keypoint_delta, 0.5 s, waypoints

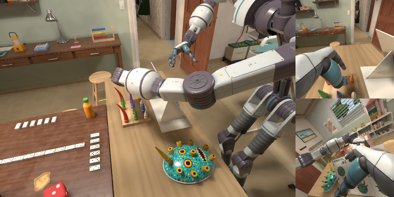R 207 465 997, 18 42 -89, -98 0 -20, 119, tips 21 -14 152, 30 130 154, 6 130 154. L -117 641 974, 38 89 23, 47 3 -88, 14, tips 22 -34 153, 23 -82 154, 8 -54 93. Base. Camera 1541, -2 60 80, 100 4 0

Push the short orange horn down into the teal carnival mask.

R500499500499501499499501500t500500500i500500500m500500500 L500505519499501483498503493t500500500i500500500m500500500 B500500500
